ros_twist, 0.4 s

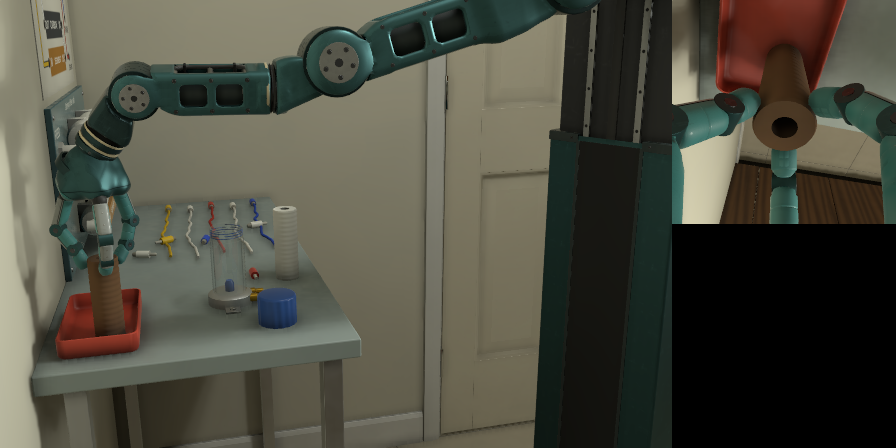R 659 -309 129, 0 0 -100, -76 65 0, 37, tips 0 -26 152, 24 14 152, -23 14 152. Base. Camera 977 670 440, -57 -77 -27, -80 60 -2

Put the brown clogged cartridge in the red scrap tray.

twist: {linear: {x: -0.010, y: -0.002, z: 0.060}, angular: {x: 0.00, y: 0.00, z: -0.05}}
gripper: {position: 0.047}
thumb: {thumb_x: 0.000, thumb_y: -0.019, thumb_z: 0.001}
index: {index_x: 0.016, index_y: 0.009, index_z: 0.001}
middle: {middle_x: -0.016, middle_y: 0.009, middle_z: 0.001}
cmd_vel: {linear: {x: 0.000, y: 0.000}, angular: {z: 0.000}}
